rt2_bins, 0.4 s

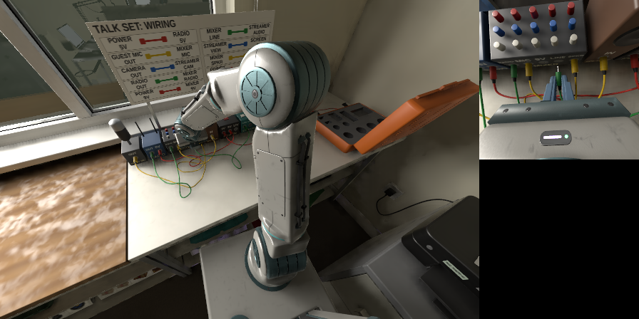R 549 156 57, 49 5 -87, 11 -99 0, 10. Base. Camera -3 126 548, 62 -21 -75, -32 -95 0

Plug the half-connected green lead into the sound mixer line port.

0 129 129 124 128 128 128 255 128 128 128
